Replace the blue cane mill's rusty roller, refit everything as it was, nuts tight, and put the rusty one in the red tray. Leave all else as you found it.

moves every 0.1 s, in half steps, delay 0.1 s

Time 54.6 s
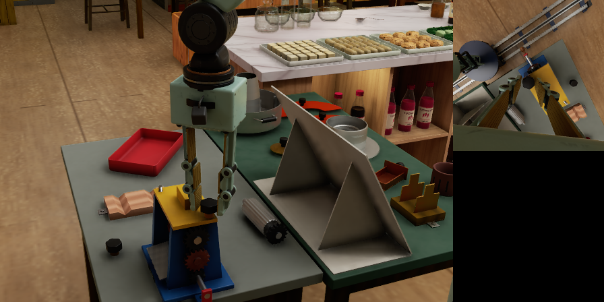C526 R493643485500600500415500553042e553458469

R499500498500582500500
R500500500500568500500
R500500500500536500500
hold
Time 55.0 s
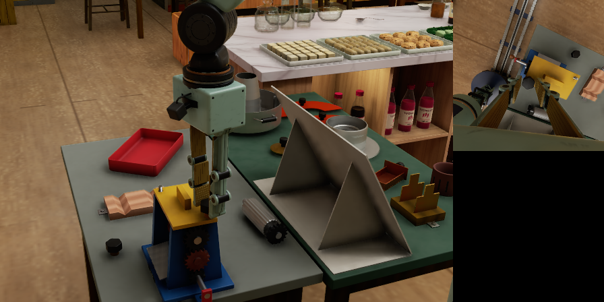C526 R493643484500600500448500586042e553458469

hold
R500500500500498500479
hold
hold
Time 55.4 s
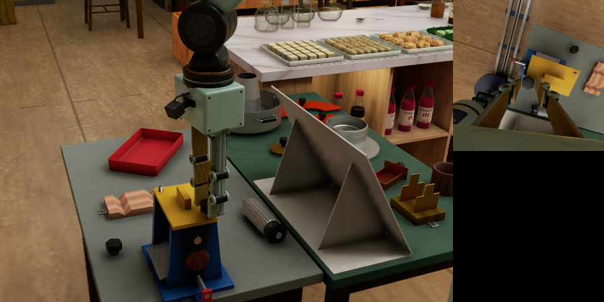C526 R493643484500600500448500586037e553458469

hold
hold
hold
hold
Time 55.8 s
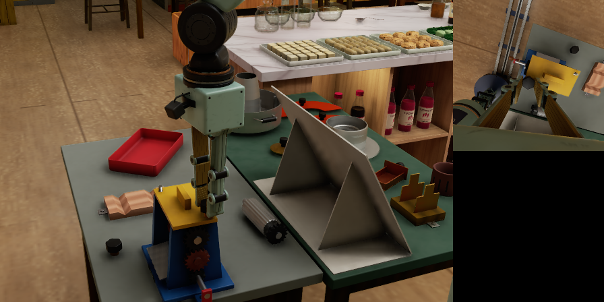C526 R493643484500600500448500585034e553458469

hold
R500500500500466500500
R500500500500430500500
R500500500500416500500
R500500500500418500500
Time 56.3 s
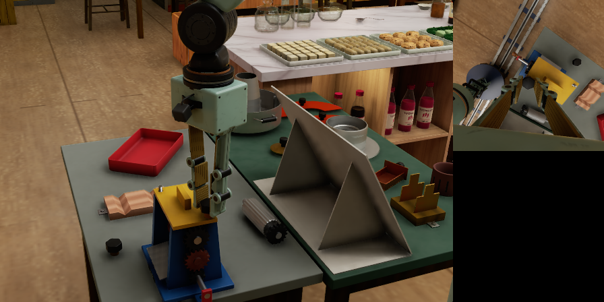C526 R493643484500600500418500558034e553458469

R500500500500418500500
R500500500500416500500
R500500500500416500500
R500500500500416500500
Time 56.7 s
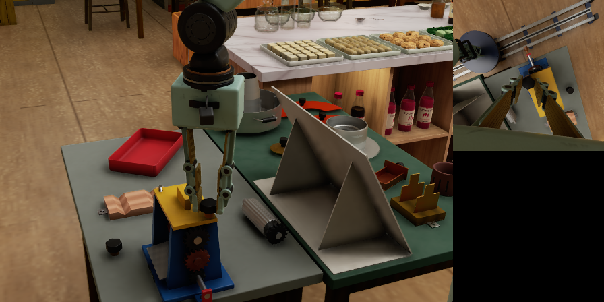C526 R493643484500600500400500500034e553458469

R500500500500418500500
R500500500500418500500
R500500500500416500500
R500500500500416500500
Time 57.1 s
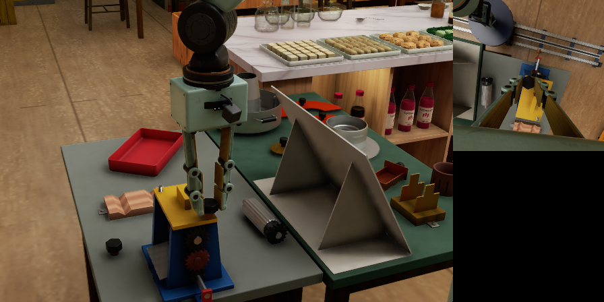C526 R492643484500600500419500441034e553458469

R500500500500418500500
R500500500500418500500
R500500500500416500500
R500500500500416500500
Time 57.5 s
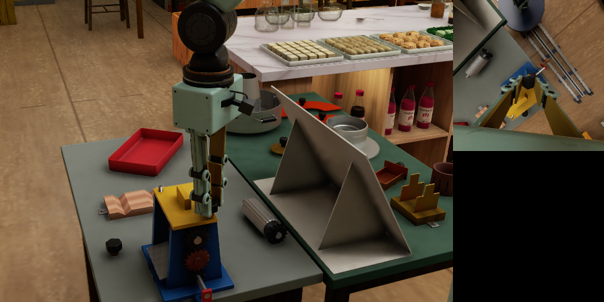C526 R492643484500600500476500403034e553458469

R500500500500416500500
R500500500500416500500
R500500500500418500500
R500500500500418500500
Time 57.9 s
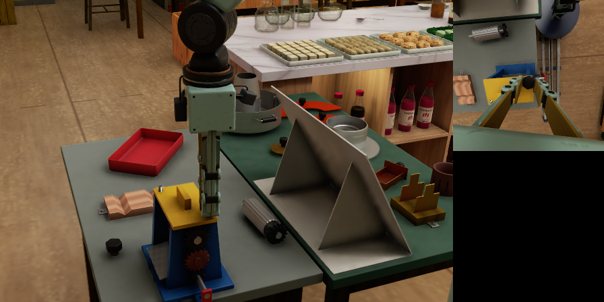C526 R492643484500600500537500407034e553458469

R500500500500416500500
R500500500500416500500
R500500500500418500500
R500500500500418500500
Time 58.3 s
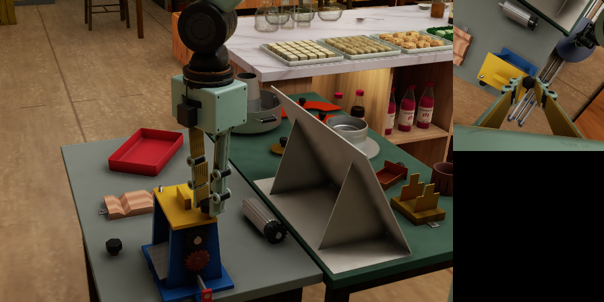C526 R492643484500600500580500440034e553458469

R500500500500416500500
R500500500500416500500
R500500500500416500500
R500500500500418500500
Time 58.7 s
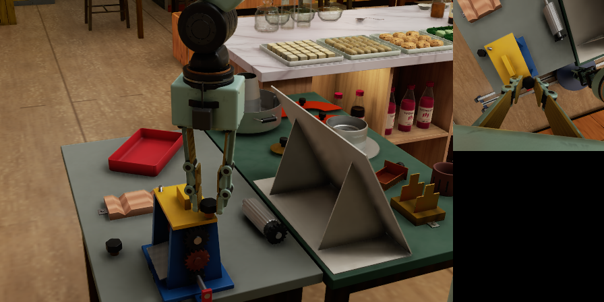C526 R493643484500600500600500498034e553458469

R500500500500416500500
R500500500500416500500
R500500500500418500500
R500500500500418500500
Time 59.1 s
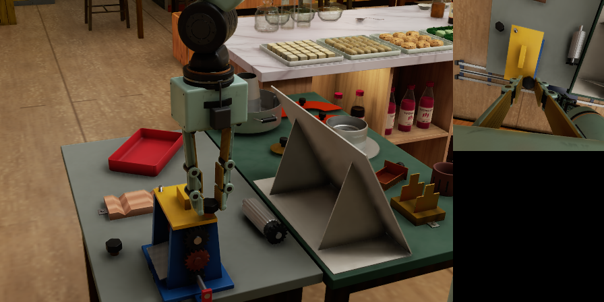C526 R493643484500600500578500562034e553458469

R500500500500416500500
R500500500500426500510
R500500500500458500508
hold
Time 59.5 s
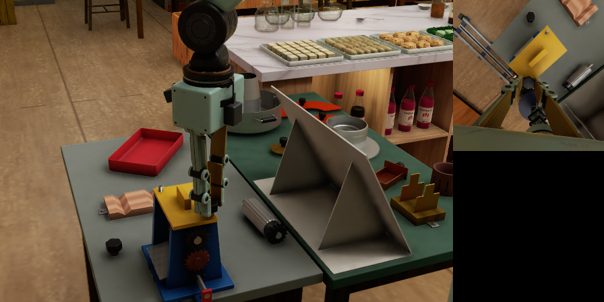C526 R493643484500600500546500589042e553458469

hold
R500500500500512500500
R500500500500542500500
R500500500500570500500
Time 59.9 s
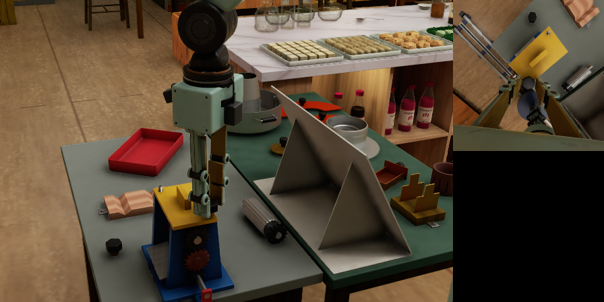C526 R493643484500600500562500578042e553458469

R500500500500582500500
R500500500500584500500
R500500500500584500500
R500500500500584500500
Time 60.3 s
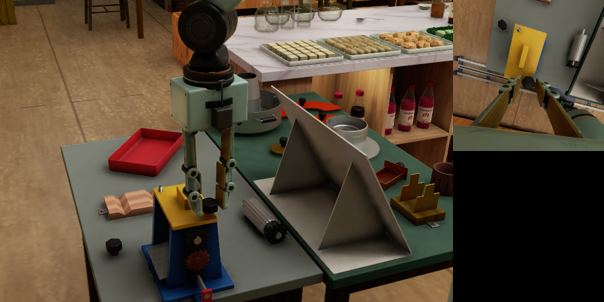C526 R493643484500600500596500526042e553458469

R500500500500584500500
R500500500500582500500
R500500500500584500500
R500500500500584500500
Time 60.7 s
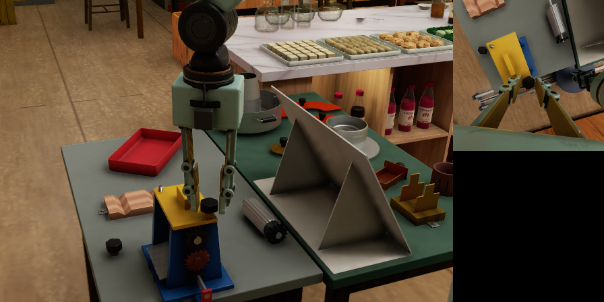C526 R493643484500600500596500472042e553458469

R500500500500584500500
R500500500499584498500
R500500500499582498500
R500500500500582500500
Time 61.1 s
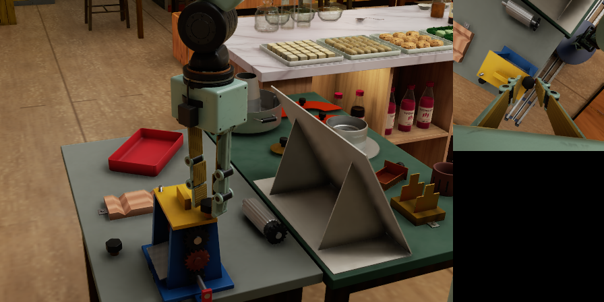C526 R492643484500600500556500417042e553458469

R500500500500582500500
R500500500500584500500
R500500500500584500500
R500500500500584500500
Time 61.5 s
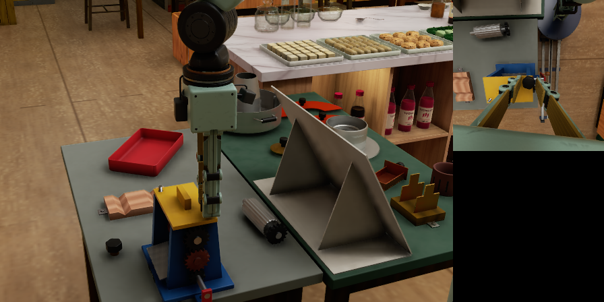C526 R493643484500600500504500400042e553458469

R500500500500584500500
R500500500500582500500
R500500500500584500500
R500500500500584500500
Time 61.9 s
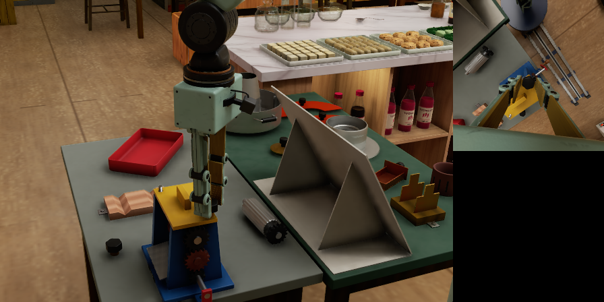C526 R493643484499600500445500417042e553458469

R500500500499582498500
R500498500500582500500
R500500500500582500500
R500500500500580500500
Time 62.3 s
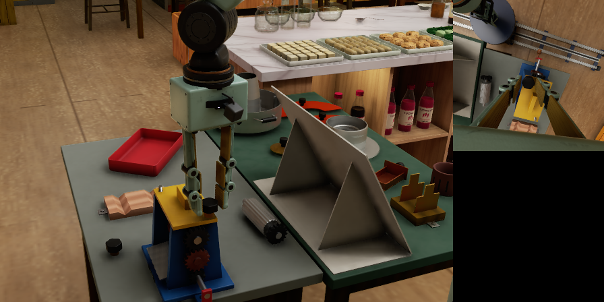C526 R493643484500600500404500471042e553458469

R500500500500580500500
R500500500500580500500
R500500500500580500500
R500500500500580500500
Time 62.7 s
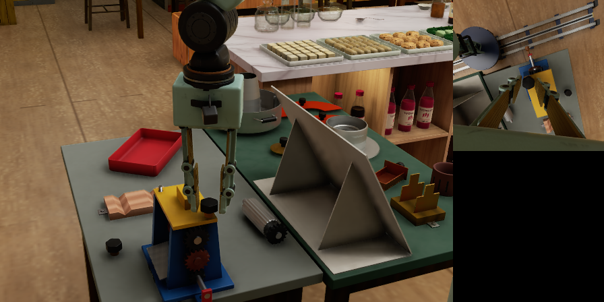C526 R492643484500600500403500523042e553458469

R500500500500580500500
R500500500500580500500
R500500500500580500500
R500500500500576500500
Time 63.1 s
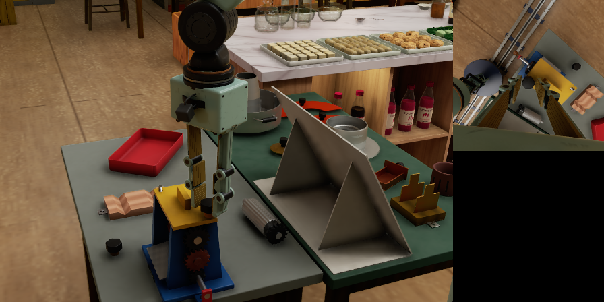C526 R493643484500600500438500579042e553458469

R500500500500548500500
hold
hold
R500500500500498500479
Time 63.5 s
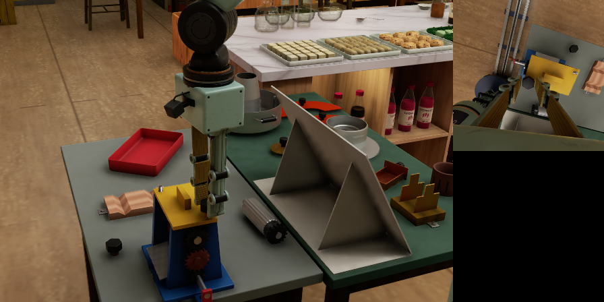C526 R492643484500600500450500586042e553458469

hold
hold
hold
hold
hold
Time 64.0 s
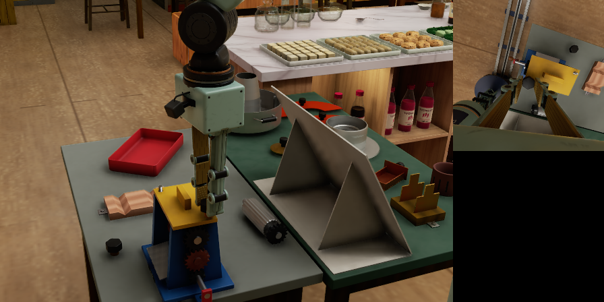C526 R493643484500600500449500586034e553458469

hold
hold
R500500500500468500500
R500500500500434500500
R500500500500420500500
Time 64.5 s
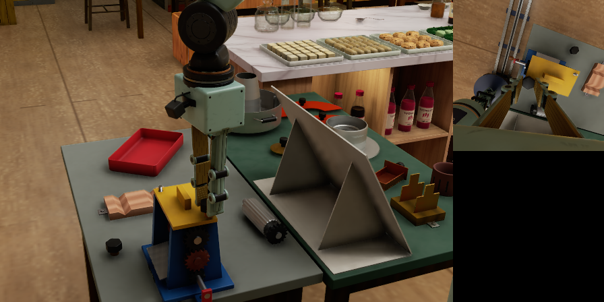C526 R493643484500600500436500577034e553458469

R500500500500420500500
R500500500500420500500
R500500500500420500500
R500500500500420500500
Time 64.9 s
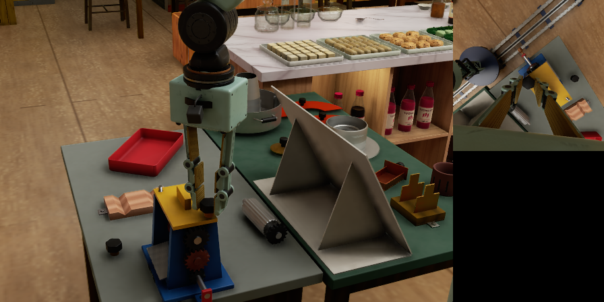C526 R493643484500600500402500520034e553458469

R500500500500418500500
R500500500500420500500
R500500500500420500500
R500500500500420500500
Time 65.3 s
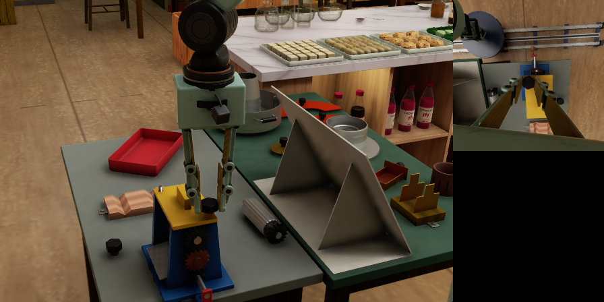C526 R493643484500600500408500461034e553458469

R500500500500418500500
R500500500500416500500
R500500500500416500500
R500500500500418500500
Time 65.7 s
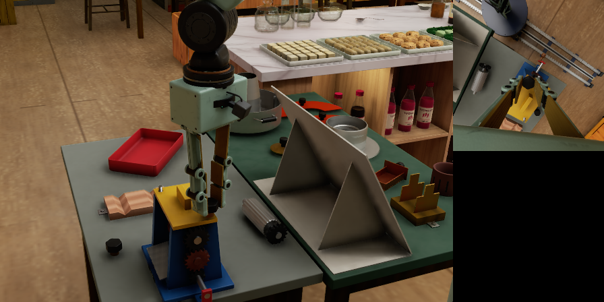C526 R492642484500600500441500419034e553458469

R500500500500418500500
R500500500500416500500
R500500500500416500500
R500500500500416500500
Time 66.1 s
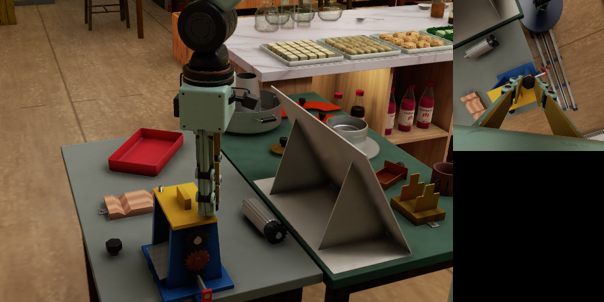C526 R492642484500600500500500400034e553458469

R500500500500418500500
R500500500500418500500
R500500500500416500500
R500500500500416500500
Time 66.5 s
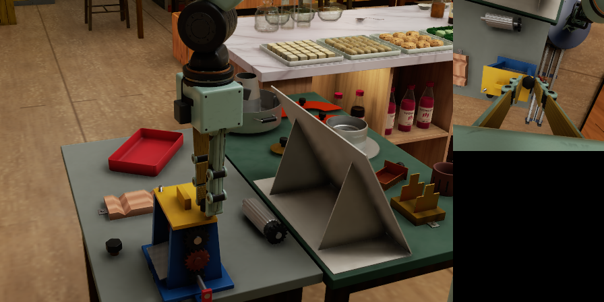C526 R492642484500600500558500419034e553458469

R500500500500416500500
R500500500500416500500
R500500500500416500500
R500500500500416500500
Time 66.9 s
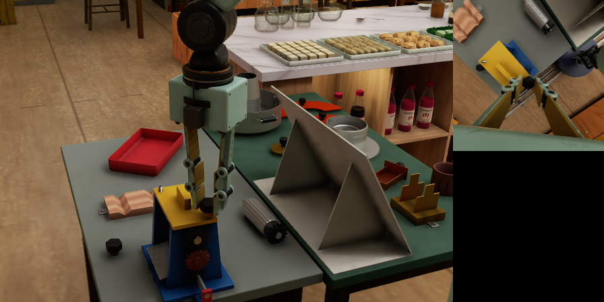C526 R493642484500600500595500468034e553458469

R500500500500418500500
R500500500500418500500
R500500500500416500500
R500500500500416500500
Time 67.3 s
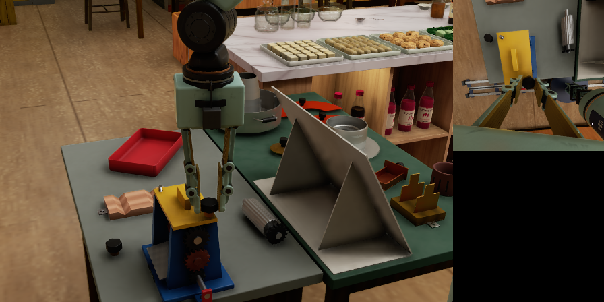C526 R493642484500600500596500529034e553458469

R500500500500418500500
R500498500500422500500
R500496500500430500500
R500494500500448500500
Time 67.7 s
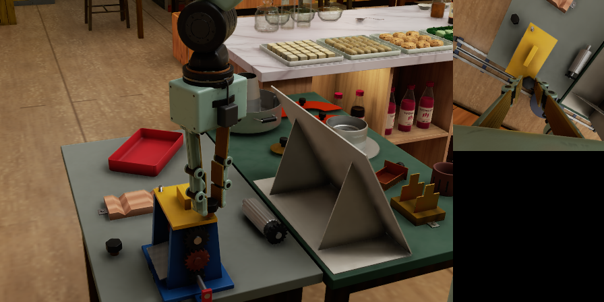C526 R493642484500600500558500582034e553458469

R500494500500468500500
hold
hold
hold
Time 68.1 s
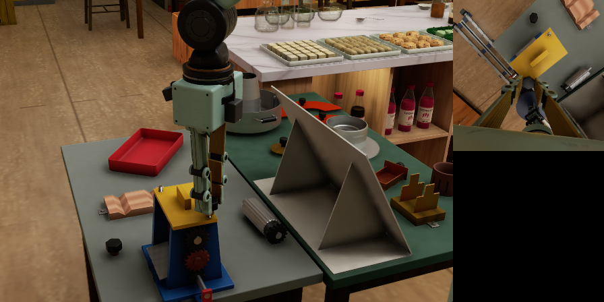C526 R493642484500600500546500589034e554457469

R501478502
R504458502
R519460508
R534484519
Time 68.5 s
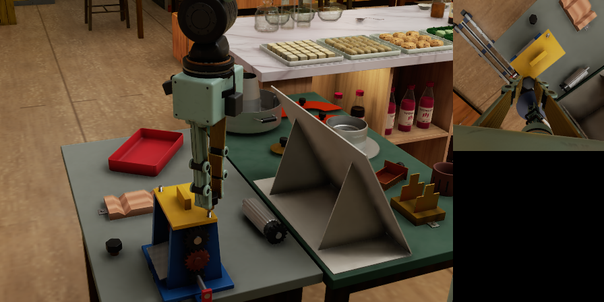C526 R493636485500600500546500589034e560454468

R558514531
R576538538
R574564539500508500500
R565582534500518497500
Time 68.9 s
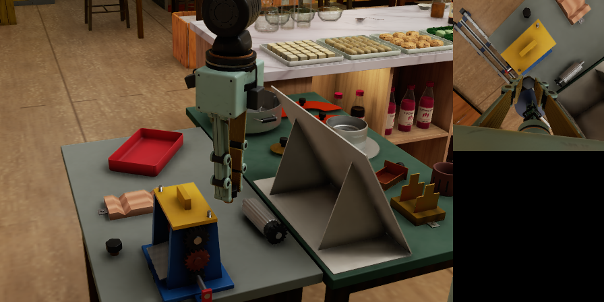C526 R506640492499600499546501589034e562454475

R549598526502528496500
R536606518503534498500
R526610511503536498500
R516610508502534499500
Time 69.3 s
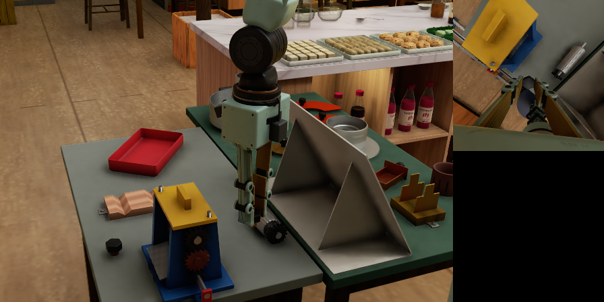C526 R516661497500600499564501577034e546466485

R510600503502522499500
R504582502501510502500
R502556499
R500536500
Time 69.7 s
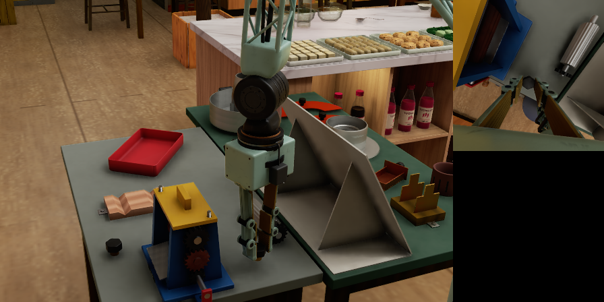C526 R518681498501600500574500567034e530481492

R502516499500500500500
hold
hold
hold
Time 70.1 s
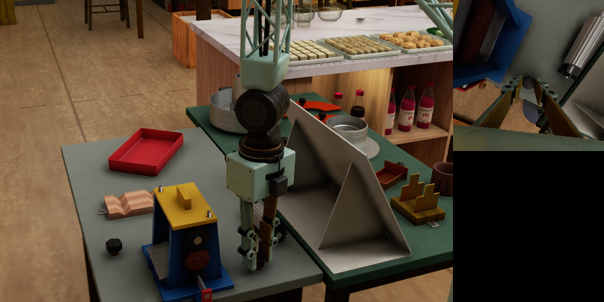C526 R518684498500600500574500567034e529482493

R497502500500500500515
hold
hold
R500502500
hold
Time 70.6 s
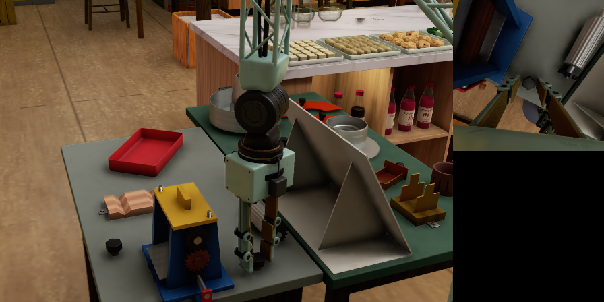C526 R518685498500600500574500567049e528483493

hold
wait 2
R500474500
R498448501
R497418500500502500500
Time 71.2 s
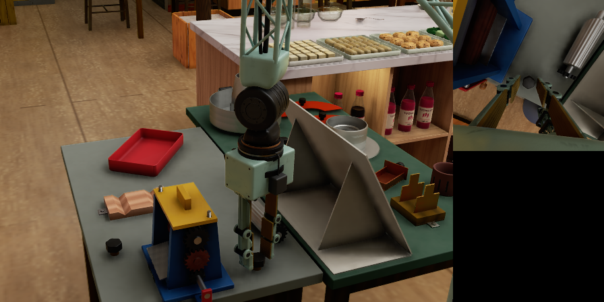C526 R518679498500600500574500567049e533478491

R490406500500506500485
R484396499500512500500
R477396500499520498500
R466400501499522498500
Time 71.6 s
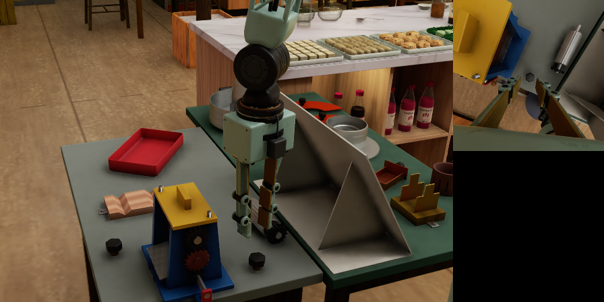C526 R514658498499600500580500560034e551462483

R454404499499522498500
R439416498499524498500
R422430498499524498500
R409450498499522498500
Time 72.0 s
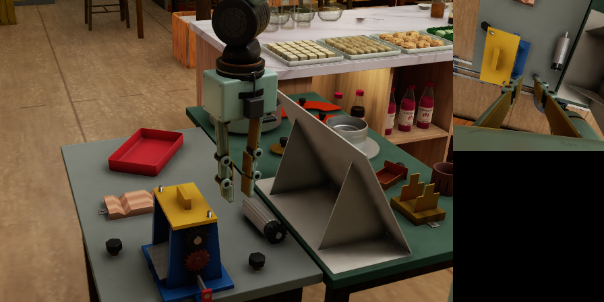C526 R500638497500600500590500544034e560455476

R400468500500520500500
R404490499498514501500
R416508498500508503500
R446528501
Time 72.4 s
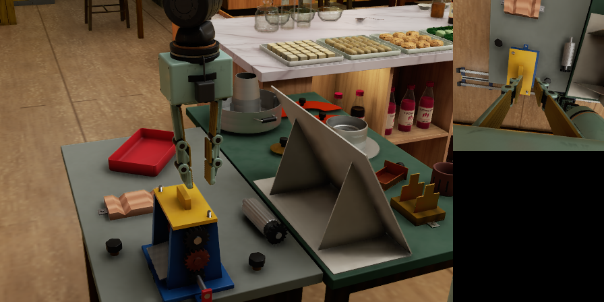C526 R481637497501600500593499536034e552459474

R473544497
R492546499
R497540500
R500524500
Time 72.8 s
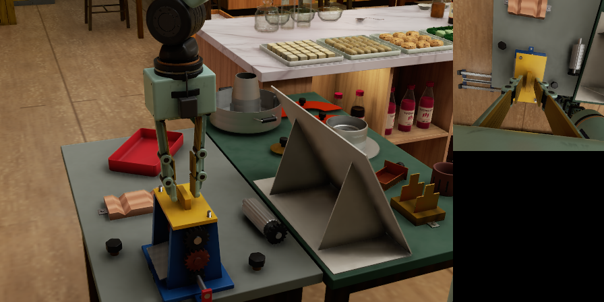C526 R479644497501600500593499536034e545464476

hold
hold
R500498500500500500466
hold
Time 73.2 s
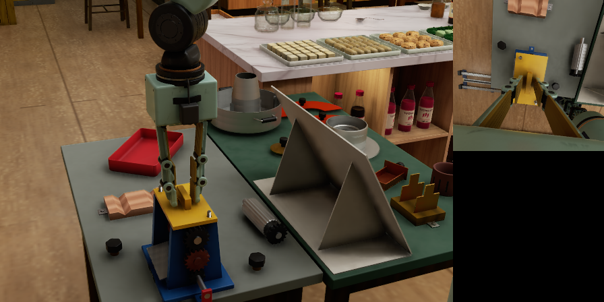C526 R479646497500600500593500536034e544465476

hold
hold
hold
hold
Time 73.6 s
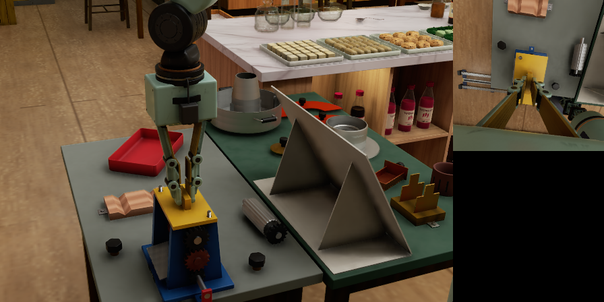C526 R479646497500600500593500536013e544465476

hold
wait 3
R500484500
R500466500
R500450500
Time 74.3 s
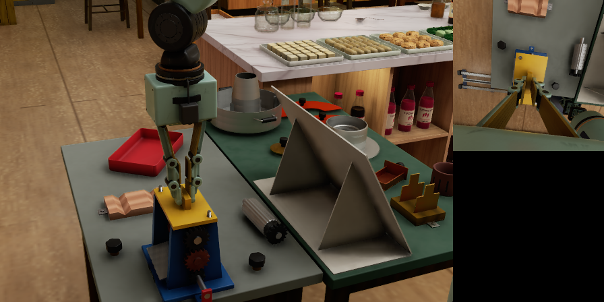C526 R479644497500600500593500536013e546463476

R500446503
R503458520
R505476541
R507490570
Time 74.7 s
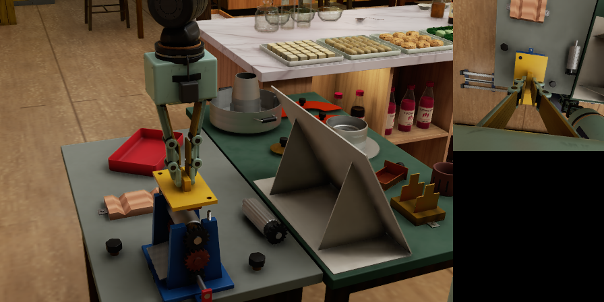C526 R480634501500600500593500536013e552460476

R511492589
R514496602
R513500605
R513504605
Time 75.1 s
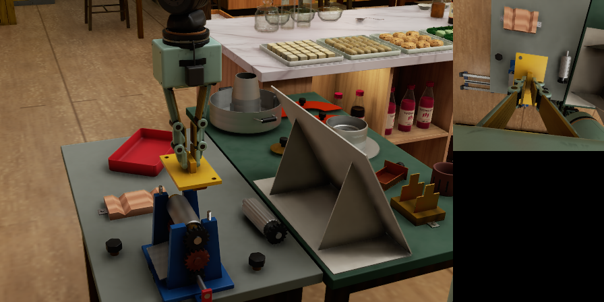C526 R482633521500600498593501536013e554462488

R512510603
R513524598
R511544589
R508568571
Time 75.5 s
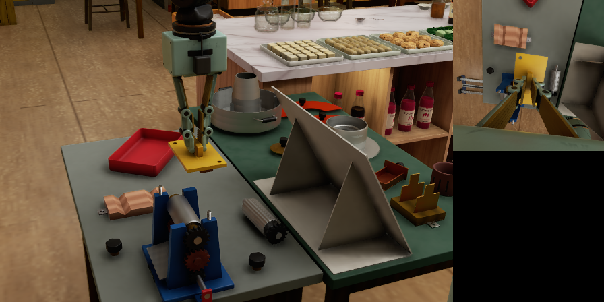C526 R484637540500600498593500536013e552467501

R507584552
R503596535
R503600520
R501602512
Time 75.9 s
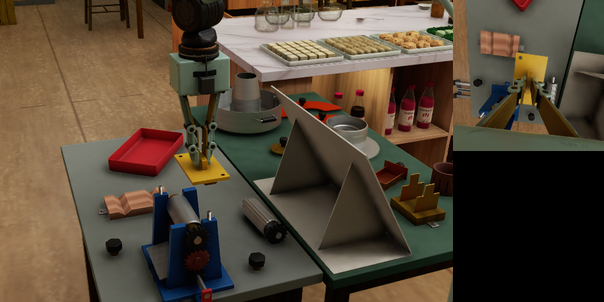C526 R485656550501600499593500536013e543479512

R501602504
R502590499
R502574496
R502550496
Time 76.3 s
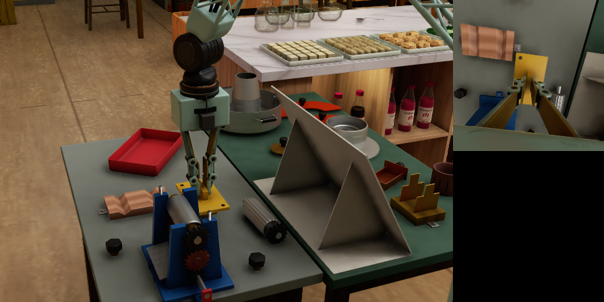C526 R485676551501600500593499536013e533491518

R499532498
R500512500
R500502500
hold
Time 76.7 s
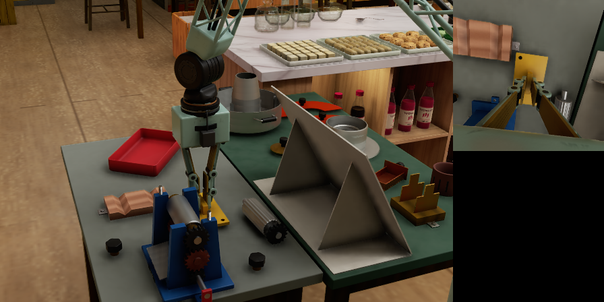C526 R485682551500600500593500536013e531494520

hold
hold
R500502500500500500514
hold
hold
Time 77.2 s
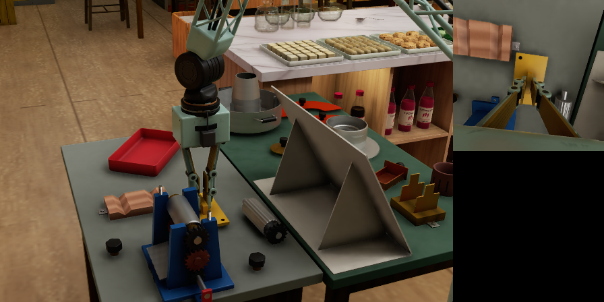C526 R485682551500600500593500536015e531494520

hold
hold
hold
R500474497
R499448496500500500539
